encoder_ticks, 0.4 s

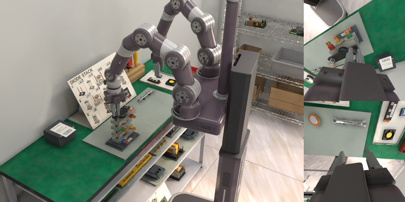R joints 20 22 25 108 0 24 -25, 387 -308 203, 1 -1 -100, 9 -100 1, 63. L joints -1 18 33 99 0 30 133, 421 182 215, 0 0 -100, 74 67 0, 12. Torso joints 836. Base. Camera -354 1568 1324, 32 -77 -55, -92 -39 0
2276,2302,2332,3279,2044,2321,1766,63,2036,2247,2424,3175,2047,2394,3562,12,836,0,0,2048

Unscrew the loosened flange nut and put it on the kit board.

2276,2302,2332,3279,2044,2321,1766,63,2036,2249,2422,3173,2050,2397,3952,0,836,0,0,2048
